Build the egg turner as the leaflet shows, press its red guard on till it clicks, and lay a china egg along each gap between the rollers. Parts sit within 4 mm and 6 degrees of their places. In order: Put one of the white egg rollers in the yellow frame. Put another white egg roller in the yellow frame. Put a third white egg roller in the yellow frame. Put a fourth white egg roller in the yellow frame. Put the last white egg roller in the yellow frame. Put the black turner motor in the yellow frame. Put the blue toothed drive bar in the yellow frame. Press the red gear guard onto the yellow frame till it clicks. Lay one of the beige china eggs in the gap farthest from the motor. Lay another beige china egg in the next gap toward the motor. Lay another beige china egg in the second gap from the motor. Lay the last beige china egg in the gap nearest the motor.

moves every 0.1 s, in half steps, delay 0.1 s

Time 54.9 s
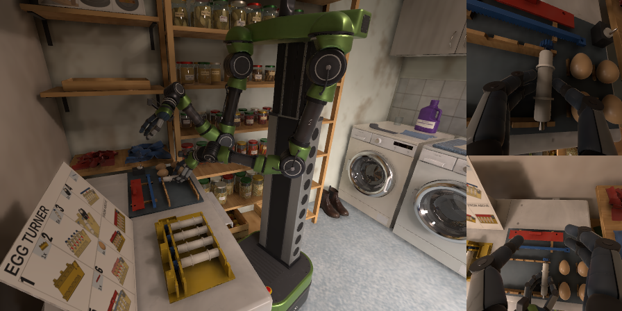C522 R410570481440571463448500585065t500458645i512540647m488540647e491593535 L435625490431572490462476589023t500521646i512480646m488480646e564593461

Lt500500499i500504500m500505500
Li500504501m500499500
L501500498t500501499i500504500m500500499
Li500505500
Lt500497499i500502499m500504499
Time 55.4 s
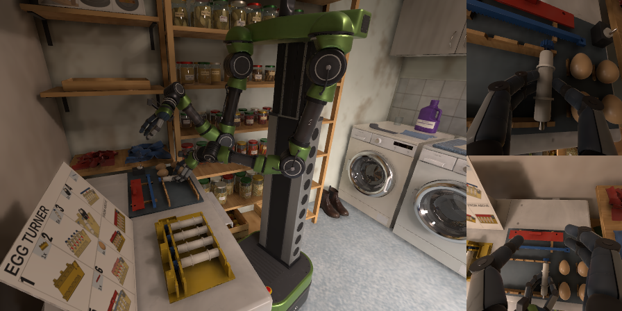C522 R410570481440571463448500585065t500458645i512540647m488540647e491593535 L435625490431572490462476589020t500521645i512485647m488482647e564593461

Lt500492497i500504498m500507498
Lt500488496i500507497m500510497
L502496501t500488496i500508497
L502480501i500507497
L503460499t500490497
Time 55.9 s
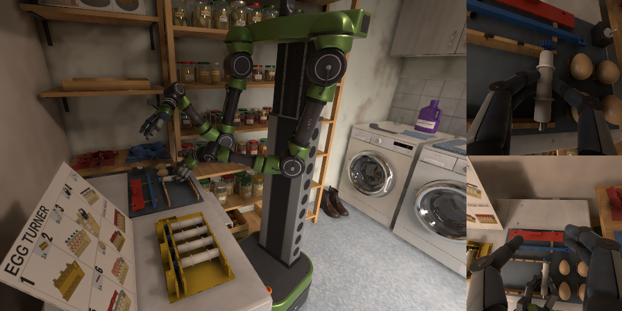C522 R410570481440571463448500585065t500458645i512540647m488540647e491593535 L434625490432572490462476589017t500519645i512486646m488484646e564593461

L507436493
L512422479
L523430448
L534450417
L543474392
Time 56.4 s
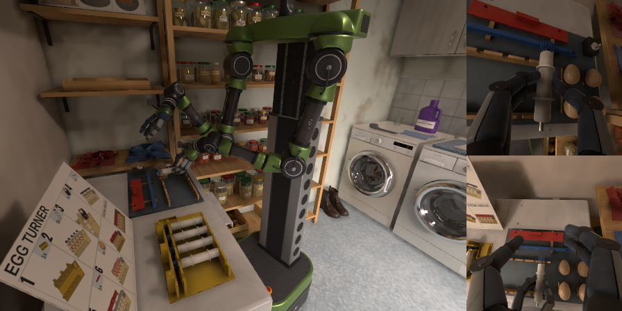C522 R410570481440571463448500585065t500458645i512540647m488540647e491593535 L437612485431572490462476589017t500519645i512486646m488484646e564593461

L548490381t500489496m500510497
L550496374t500488496i500508497
L550498374t500486495i500510497m500512496
L550500374i500510496m500513495
L548500376
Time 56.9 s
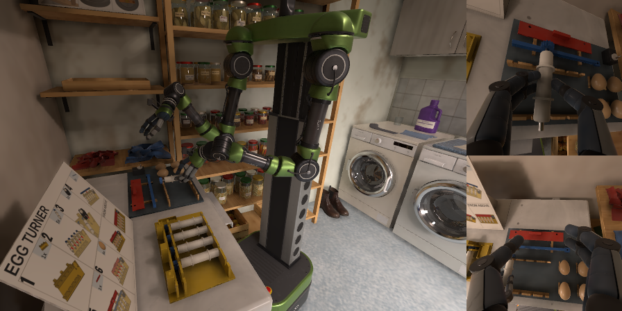C522 R410570481440571463448500585065t500458645i512540647m488540647e491593535 L447610458431572490462476589016t500518645i512486646m488484646e574594457

L548500376
L548500376
L550500374
L548498373
L547498375
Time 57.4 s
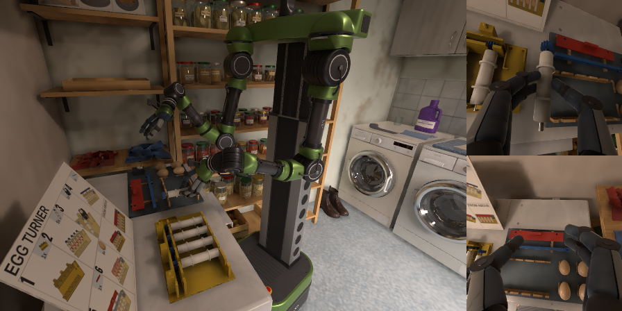C522 R410570481440571463448500585065t500458645i512540647m488540647e491593535 L457610430431572491462476589016t500518645i512486646m488484646e578594456

L547500375
L548500376
L550500374
L550498374
L548498373
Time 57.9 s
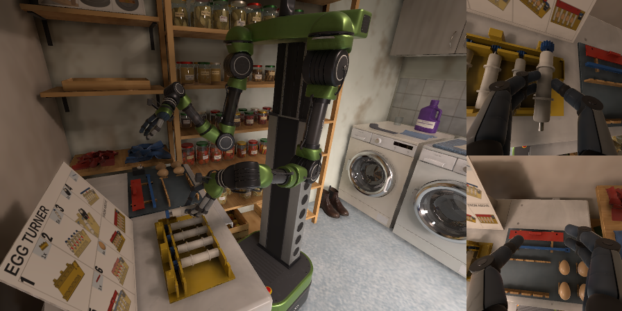C522 R410570481440571463448500585065t500458645i512540647m488540647e491593535 L467610403431572490462476589016t500518645i512486646m488484646e574594451

L548500376
L548500376
L548500376t500488496i500509497
L548500376t500486495i500510497m500514495
L545506386
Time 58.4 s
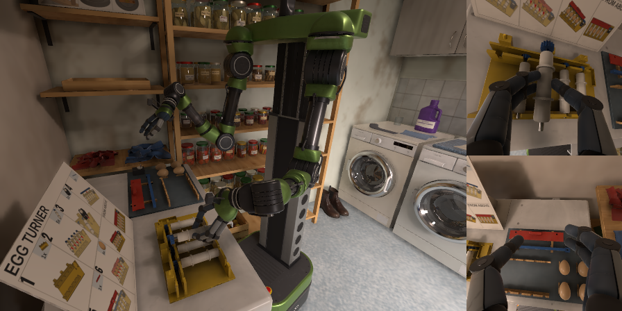C522 R410570481440571463448500585065t500458645i512540647m488540647e491593535 L478610375431572490462476589016t500518645i512486646m488484646e568592438

L540512399i500510496
L528524432
L518532462t500489496i500508497m500512496
L509528487t500490497i500507498m500511496
Lt500491497i500506498m500510496
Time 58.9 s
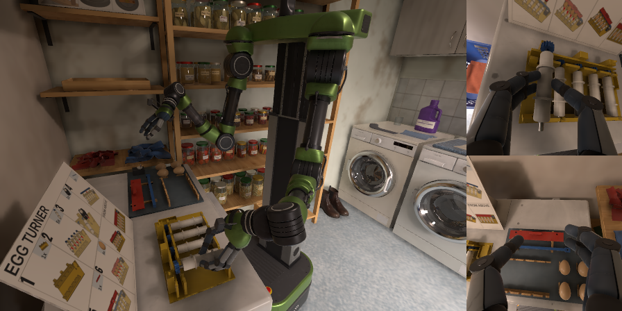C522 R410570481440571463448500585065t500458645i512540647m488540647e491593535 L484615358431572490462476589016t500519645i512486646m488484646e566588426

hold
hold
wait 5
L499498502
hold
hold
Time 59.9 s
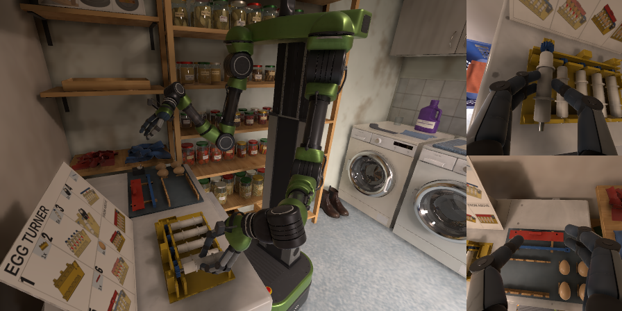C522 R410570481440571463448500585065t500458645i512540647m488540647e491593535 L484616358431572490462476589016t500519645i512486646m488484646e566588426

hold
hold
L503502502497496505500
L505508503495494511500
L507512504495492511500
L505512503497496508500
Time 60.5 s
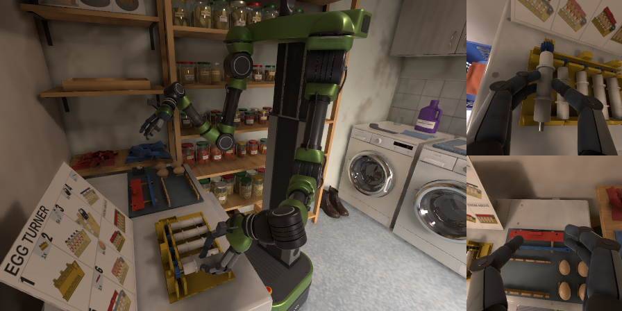C522 R410570481440571463448500585065t500458645i512540647m488540647e491593535 L484617358429569487461476589016t500519645i512486646m488484646e567588427

L502514504
L502512501
L500514500
L500512500
L502512501
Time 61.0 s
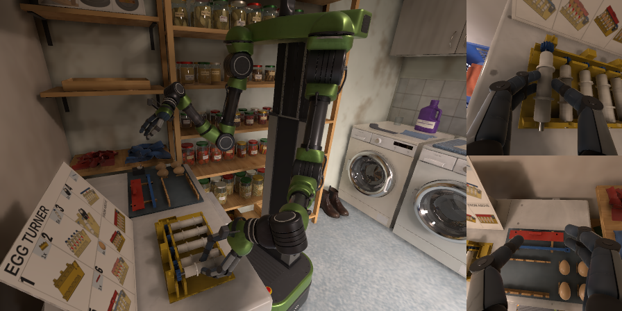C522 R410570481440571463448500585065t500458645i512540647m488540647e491593535 L485620358428568486460476588016t500519645i512486646m488484646e568589429

L501512503
L501512503
L501512503
L501512503m500511496
L501512503
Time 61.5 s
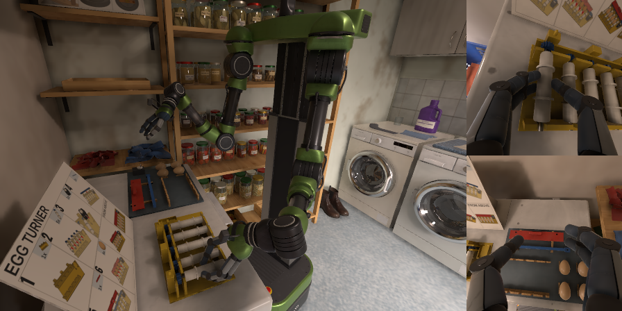C522 R410570481440571463448500585065t500458645i512540647m488540647e491593535 L485623358428568486460476588016t500519645i512486646m488484646e568589429

L501512503
L501510503t500490497i500508497m500512496
Lt500488496i500509496m500513495
Lt500487495i500510496m500514494
Lm500515494
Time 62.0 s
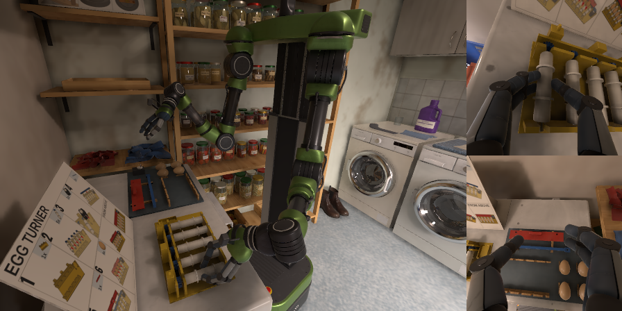C522 R410570481440571463448500585065t500458645i512540647m488540647e491593535 L485626358428568486460476588016t500518645i512486646m488484646e568589429

hold
Lt500488496m500513495
Lt500495498i500504498m500506498
L501496503t500501500i500499500m500499500
Lt500502500i500498500m500498500
Lt500503500i500497500m500497500
Lt500504500i500497500m500497500
Lt500503500i500497500
L502498501t500501500
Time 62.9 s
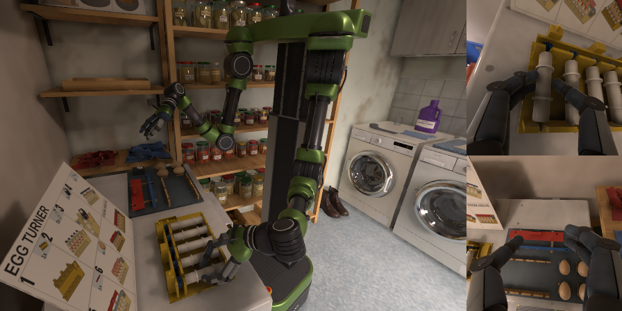C522 R410570481440571463448500585065t500458645i512540647m488540647e491593535 L485625358428568486460476588024t500522645i512483646m488480646e568589429

Li500495500m500498500
Lt500500501
Lt500501501m500498500
R502494501 L502494501
R502486501e498486499 L502484501e498486499
R502472501e500472500 L502472501e498472499
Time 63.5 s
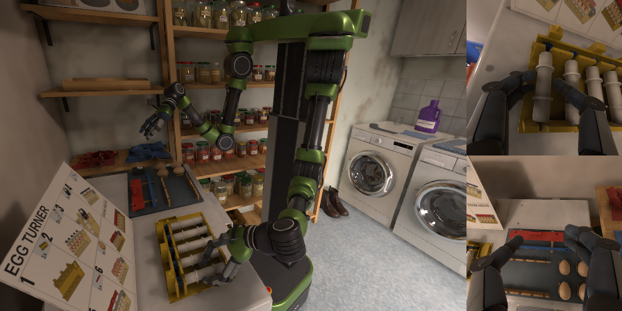C522 R410570481440571463448500585065t500458645i512540647m488540647e491593535 L485625358428568486460476588029t500524646i512477646m488477647e568589429

R501458503e502458501 L502458501e498456499
R502448504e498450499 L502448501e498450499
R502436504e491446496 L502436501e498448499
R502436501e489446495 L502436501e498448499
R502440501e492448497 L502440501e498448499
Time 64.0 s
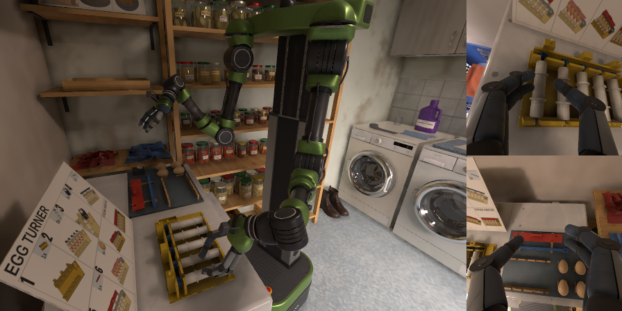C522 R410561481440571463448500585065t500458645i512540647m488540647e490584535 L485616358428568486460476588029t500524646i512477646m488477647e568581429

R502448501e498450499 L501448503e498448499
R502450501e500450500 L501450503e498448499
R502448501e500448500 L502448501e498448499
R502446501e498448499 L502446501e498448499
R501446503e498448499 L502446501e499448497
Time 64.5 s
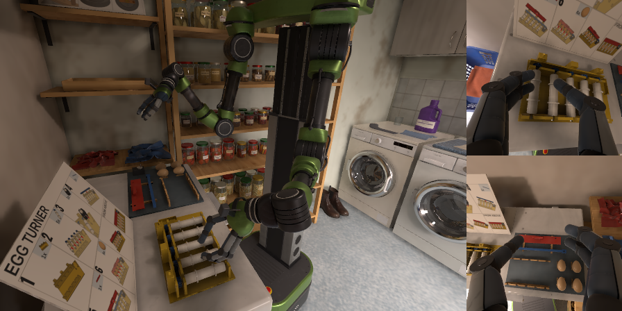C522 R410548481440571463448500585065t500458645i512540647m488540647e489573534 L485604358428568486460476588029t500524646i512477646m488477647e568570429

R501448503e498448499 L502448501e498448499
R501450503e500448500 L502448501e498448499
R502448501e500448500 L502448501e498448499
R503448502e500448500 L502448501e498448499
R503448502e500448500 L501448503e498448499
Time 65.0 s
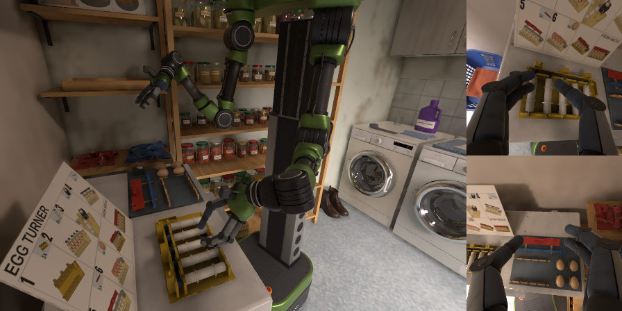C522 R410537481440571463448500585065t500458645i512540647m488540647e489561534 L485592358428568486460476588029t500524646i512477646m488477647e568558429

R502450501e500448500 L501448503e498448499
R502452501e503450499 L501452503e498448499
R502460501e508452503 L502460501e499448497
R501472503e508464503 L502472501e499460497
hold
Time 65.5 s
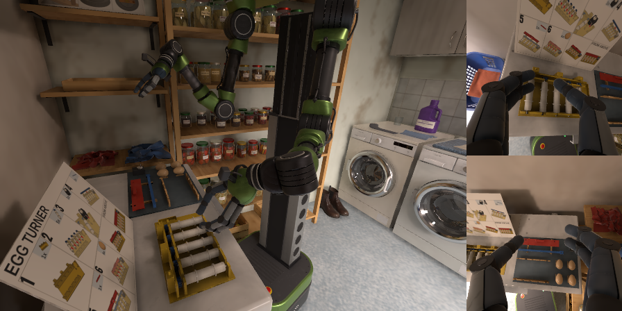C522 R410527481440571463448500585065t500458645i512540647m488540647e490550534 L485582358428568486460476588029t500524646i512477646m488477647e568547429

hold
hold
R497516508504500508500t500499500i500501500m500501500 L508478506498496499500
R492538516510498514500 L518456509497490498500
R482568527522494522500 L531428515493484496500
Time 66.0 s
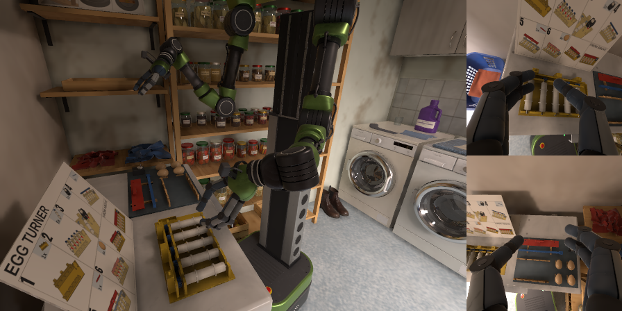C522 R410526481439571464448499585065t500458645i512540647m488540647e491548535 L485580358428568485459476588029t500524646i512477646m488477647e568545429

R477588535534488525500i500501500m500501500 L539408521493480493500
R472604539544482527500 L545392523491476492500
R468614541551476524500 L547386524489474491500
R465618542555470522500 L547382524489474491500
R464618543556466518500 L548380525489474491500
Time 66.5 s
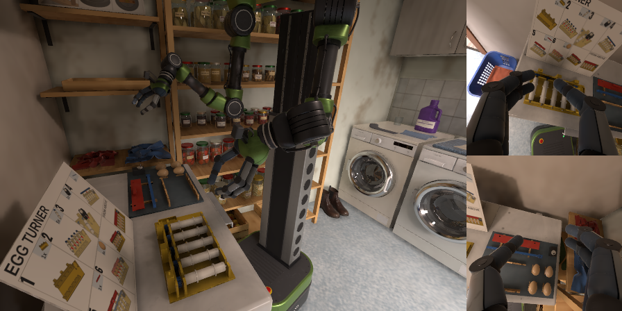C522 R404545488430567475442468575067t500458645i512541647m488541647e501549538 L493560361435570470445484582029t500524646i512477646m488477647e573548439

R464618543556462513500 L548380525489474491500
R465616546556458506500 L549380523488474492500
R463616545555454500500 L547386524490474493500
R463616545554452495500 L543396522491476492500
R463616545554448488500 L534414518493480493500
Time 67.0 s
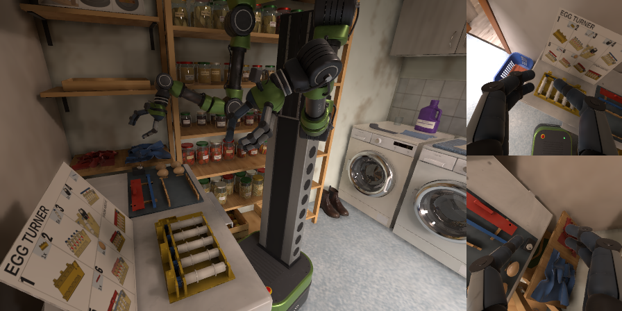C522 R395572498430569482430438535067t500458645i512541647m488541647e500549538 L504534366448571453429495570029t500524646i512477646m488477647e574548442

R464614543552446479500 L527434513494484494500
R464606541545446468500 L516462508
R467596536539450459500 L509480504
R469584532534454448500
R473574526531462442500
